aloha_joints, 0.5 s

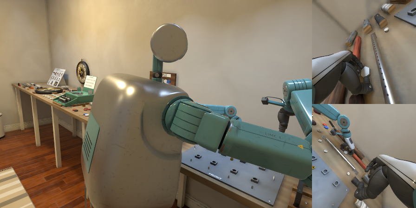R joints 84 50 -46 107 71 -83 19, 582 -222 189, 4 2 -100, 88 48 4, 23, tips 17 21 106, 16 73 107, 6 44 74. L joints 86 0 -63 33 72 -51 -24, 719 9 -2, 3 -3 -100, -67 74 -4, 16, tips 17 -25 106, 18 -67 107, 6 -44 72. Torso joints 179. Base. Camera -192 -599 446, 46 86 -22, 89 -46 5
[1.502, 0.000, -1.098, 0.577, 1.264, -0.897, -0.420, 0.16, 0.017, -0.025, 0.106, 0.018, -0.067, 0.107, 0.006, -0.044, 0.072, 1.470, 0.867, -0.806, 1.862, 1.233, -1.450, 0.333, 0.24, 0.017, 0.021, 0.106, 0.016, 0.073, 0.107, 0.006, 0.044, 0.074, 0.179, 0.000, 0.000, 0.000]

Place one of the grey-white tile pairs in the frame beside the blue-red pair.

[1.510, 0.014, -1.094, 0.605, 1.264, -0.916, -0.407, 0.01, 0.018, -0.036, 0.103, 0.018, -0.057, 0.104, 0.006, -0.044, 0.067, 1.470, 0.868, -0.806, 1.863, 1.233, -1.450, 0.333, 0.24, 0.017, 0.020, 0.107, 0.016, 0.073, 0.107, 0.006, 0.044, 0.074, 0.179, 0.000, 0.000, 0.000]
